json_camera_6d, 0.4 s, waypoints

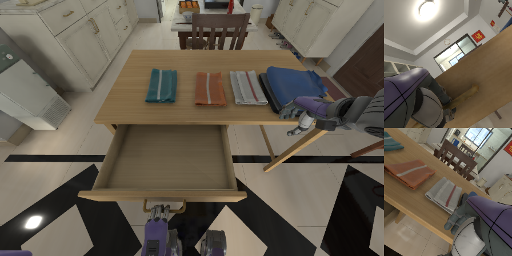R 306 -13 427, 0 51 86, 1 -86 51, 46, tips 15 16 125, 21 77 126, 4 77 126, -13 78 121. L -92 289 470, 0 -17 99, 1 99 17, 0, tips 15 -45 122, 21 -52 125, 2 -47 124, -13 -51 123. Base. Head 0 54. Camera 1214, 0 -58 -81
{"right": {"position": [0.306, -0.013, 0.427], "rotation": [-1.000, -0.008, 0.006, 0.010, -0.863, 0.505], "gripper": 0.046, "thumb": [0.015, 0.016, 0.125], "index": [0.021, 0.077, 0.126], "middle": [0.004, 0.077, 0.126], "ring": [-0.013, 0.078, 0.121]}, "left": {"position": [-0.092, 0.289, 0.470], "rotation": [1.000, -0.006, -0.003, 0.006, 0.986, 0.166], "gripper": 0.000, "thumb": [0.015, -0.045, 0.122], "index": [0.021, -0.052, 0.125], "middle": [0.002, -0.047, 0.124], "ring": [-0.013, -0.051, 0.123]}, "base": [0.000, 0.000, 0.000], "head": [0.000, 0.951]}

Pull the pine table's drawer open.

{"right": {"position": [0.306, -0.013, 0.426], "rotation": [-1.000, -0.008, 0.006, 0.010, -0.863, 0.504], "gripper": 0.046, "thumb": [0.015, 0.016, 0.125], "index": [0.021, 0.077, 0.126], "middle": [0.004, 0.077, 0.126], "ring": [-0.013, 0.078, 0.121]}, "left": {"position": [-0.091, 0.305, 0.457], "rotation": [1.000, -0.004, 0.001, 0.004, 0.987, 0.158], "gripper": 0.000, "thumb": [0.021, -0.078, 0.101], "index": [0.018, -0.025, 0.111], "middle": [0.005, -0.037, 0.118], "ring": [-0.011, -0.042, 0.118]}, "base": [0.000, 0.000, 0.000], "head": [-0.001, 0.951]}
